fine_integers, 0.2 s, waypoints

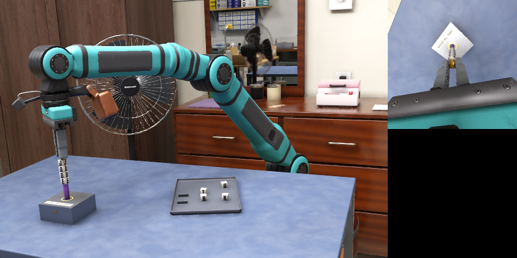R 690 -720 170, 0 0 -100, -87 -49 0, 14. Base. Camera 1814 -417 470, -97 3 -22, 4 100 -5
68962,-71977,16987,-27064,15923,27,1380,0,0,0

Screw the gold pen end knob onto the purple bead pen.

68973,-72047,16831,-23343,20997,44,6,-48,-102,-1
